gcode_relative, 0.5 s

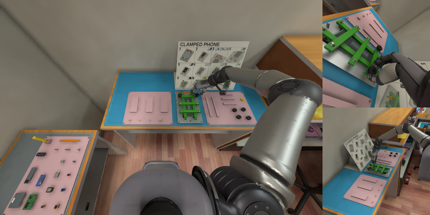R 544 -229 58, 0 -1 -100, 20 98 -1, 19, tips 12 24 104, 20 55 105, 5 55 105, -9 34 52. Base. Head 0 59. Camera 119 -2 602, 52 0 -86, 0 -100 0

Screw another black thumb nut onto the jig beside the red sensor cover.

G91 G1 X-0.4 Y0.8 Z-0.4 A0.1 B0.3 C-57.9 S2.8
M100 (thumb) 0.8 4.7 -1.5
M100 (index) -0.6 -2.0 -0.5
M100 (middle) 0.2 -2.3 -1.1
M100 (ring) 0.0 1.0 -2.4
